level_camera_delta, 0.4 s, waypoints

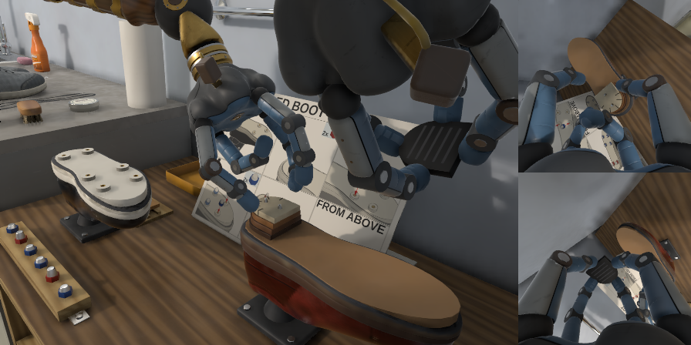R 140 102 308, 56 77 32, -66 17 73, 45, tips 0 -32 178, 30 1 178, 1 33 178, -32 -1 179. L 22 231 486, 45 77 -46, -70 -1 -71, 65, tips 0 42 179, 60 0 179, 0 -43 179, 26 0 114. Camera 434, 1 39 92, 100 -2 0

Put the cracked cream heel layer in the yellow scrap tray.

R500500500500500500485t500529484i464497478m492458473r542504473 L499519500500500500501i500500500m500500501r500500500
